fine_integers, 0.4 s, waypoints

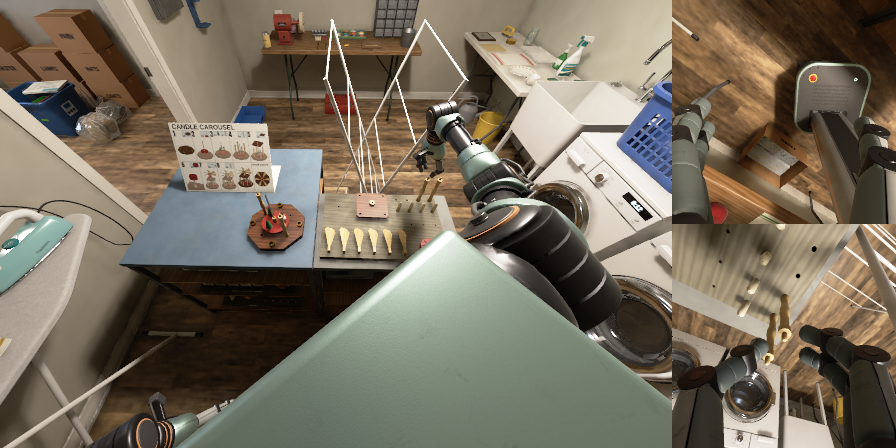R 417 -729 1006, -4 -19 -98, 99 -12 -2, 28, tips 0 -23 146, 12 22 146, -12 22 147. L 225 255 924, 0 4 -100, -3 -100 -4, 126, tips 0 75 145, 12 -74 147, -12 -74 147. Base. Camera 109 -46 1597, 45 -35 -82, -61 -79 0
41660,-72913,100633,22572,20011,-2385,2803,0,-2333,14569,1151,2191,14640,-1152,2169,14675,22539,25517,92400,-30992,418,-68,12610,0,7514,14544,1152,-7408,14653,-1151,-7408,14653,0,0,0

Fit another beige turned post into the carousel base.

41381,-74108,99103,23000,19270,-2350,2810,0,-2225,14592,1152,2241,14635,-1152,2139,14665,22532,25598,92379,-30965,428,-157,12610,0,7516,14543,1152,-7410,14652,-1152,-7410,14652,-15,-20,-3
